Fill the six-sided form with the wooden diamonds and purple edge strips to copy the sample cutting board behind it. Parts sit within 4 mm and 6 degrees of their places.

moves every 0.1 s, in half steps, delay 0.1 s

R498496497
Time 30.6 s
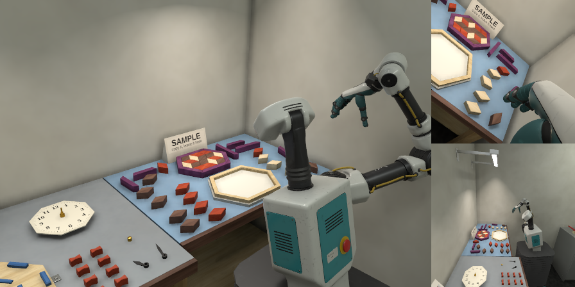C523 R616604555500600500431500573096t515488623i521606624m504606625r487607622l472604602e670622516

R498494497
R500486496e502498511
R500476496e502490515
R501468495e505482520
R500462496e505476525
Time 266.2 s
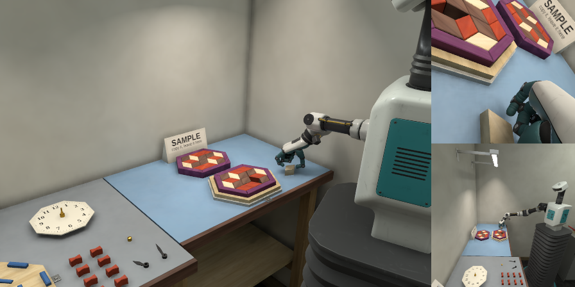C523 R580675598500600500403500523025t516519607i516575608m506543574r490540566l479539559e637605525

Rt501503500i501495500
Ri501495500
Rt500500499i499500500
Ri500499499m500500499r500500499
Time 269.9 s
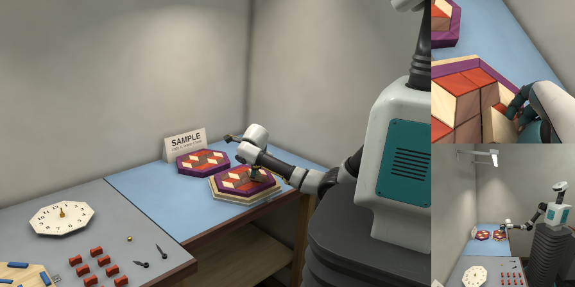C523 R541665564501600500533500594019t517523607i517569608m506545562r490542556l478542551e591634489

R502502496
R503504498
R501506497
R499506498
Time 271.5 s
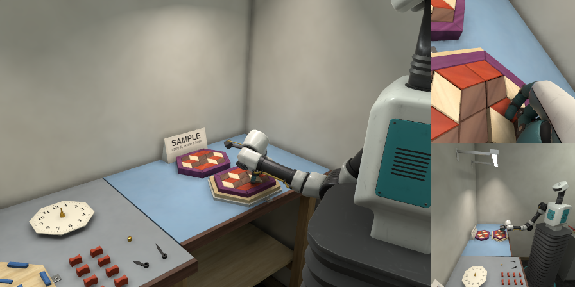C523 R541670564501600500532500595026t516518607i516573608m506545563r490542556l478542551e593635488

Rt500499499m500500507r500499506l500499504
Ri500501500m500500506r500499504l501499503
Rm500500505r500500503l500501504
Ri500499500m500499504r500500502l501499505
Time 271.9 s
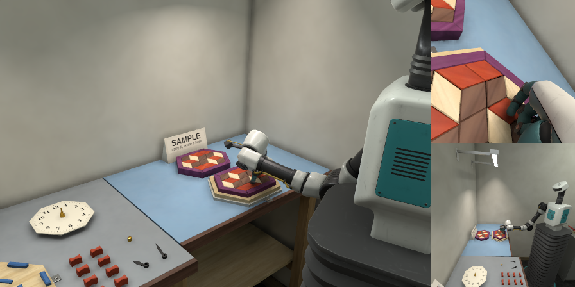C523 R541670564501600500532500595028t516517607i516577608m506544571r490540562l478540555e593635488

R502496499m500499503r500500502
Rr500500502
Rm500500501r500500502
Rr500500502
hold
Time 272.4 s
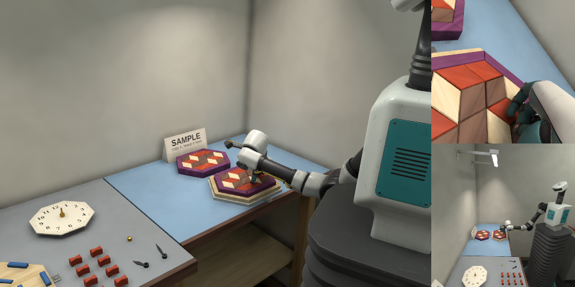C523 R541670564501600500532500595028t516517607i516576608m506544574r490540565l479539559e593635488

hold
R501492497
R501486497t499496504i499506505
R498472492t499494506i499506506
R493456483t499495505
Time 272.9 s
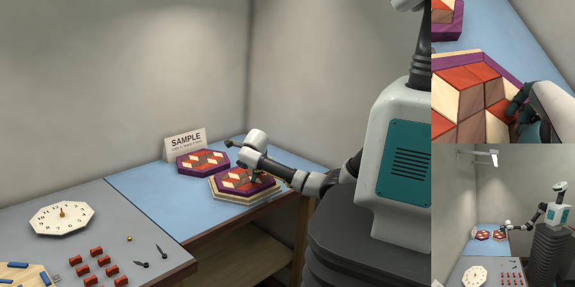C523 R541668564501600500532500595033t515514610i515581612m506544574r490540565l479539559e592635488

R486428471
R481404460
R479394452
R481400451
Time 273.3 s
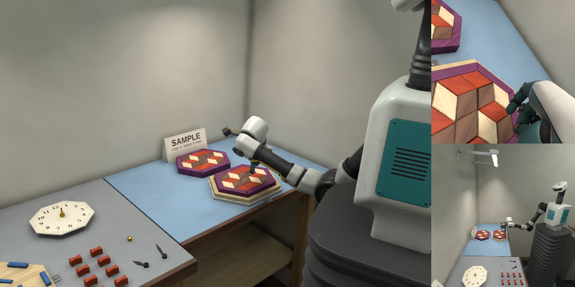C523 R537648556500600500532500595036t515512612i515582614m506544574r490540565l479539559e586633485

R484424461
R489450474
R495474487
hold
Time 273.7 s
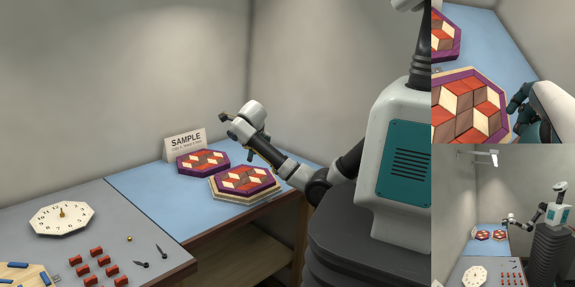C523 R535640551500600500532500595036t515512612i515582614m506544574r490540565l479539559e580631483

R501496497
hold
hold
hold
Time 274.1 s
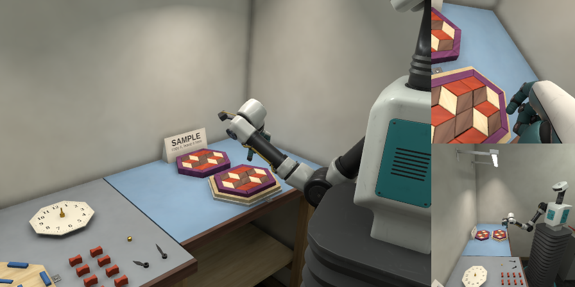C523 R535640551501600500532500595036t515512612i515582614m506544574r490540565l479539559e580631483

hold
hold
hold
hold
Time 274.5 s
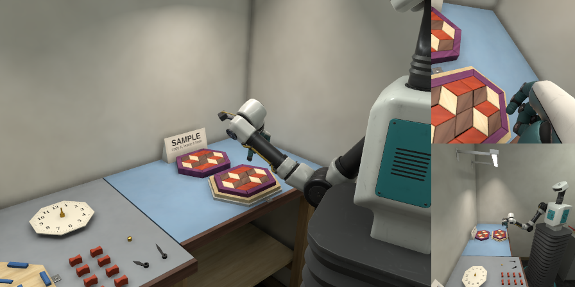C523 R535640551501600500532500595036t515512612i515582614m506544574r490540565l479539559e580631483

hold
hold
hold
hold
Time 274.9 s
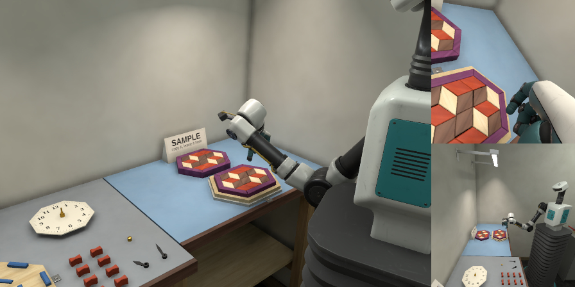C523 R535640551501600500532500595036t515512612i515582614m506544574r490540565l479539559e580631483

done
